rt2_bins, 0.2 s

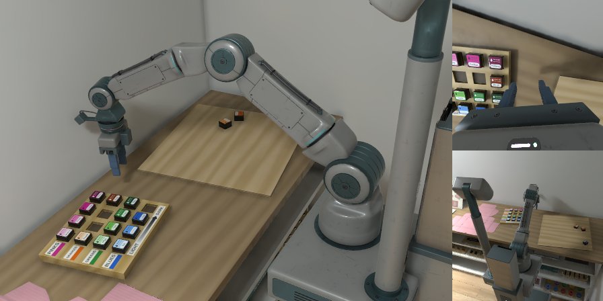R 685 111 85, 1 0 -100, 40 -92 0, 46. Base. Camera -219 945 877, 46 -70 -54, -85 -52 -5

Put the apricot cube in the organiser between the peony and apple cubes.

0 120 86 129 126 129 151 148 128 128 128
